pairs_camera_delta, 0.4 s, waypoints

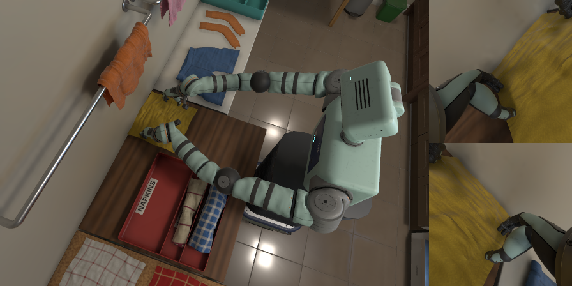R -202 -197 1145, -10 36 93, -93 -37 4, 49, tips 13 9 104, 18 70 105, 4 70 106. L -275 -21 1071, -10 37 92, 93 38 -5, 48, tips 13 -9 105, 18 -69 105, 4 -70 105. Base. Camera 1024, 8 -37 -92

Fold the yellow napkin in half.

R: position x=+0 y=+3 z=+7 rotation rx=-0.2 ry=+0.7 rz=-0.3 grip=+1 thumb thumb_x=+0 thumb_y=+0 thumb_z=+0 index index_x=+0 index_y=+1 index_z=+0 middle middle_x=+0 middle_y=+0 middle_z=+0 | L: position x=+0 y=+1 z=+4 rotation rx=+0.3 ry=+0.3 rz=-0.6 grip=+1 thumb thumb_x=+0 thumb_y=+0 thumb_z=+0 index index_x=+0 index_y=+0 index_z=+0 middle middle_x=+0 middle_y=+0 middle_z=+0 | base forward=+0 left=+0 turn_left=+0.0
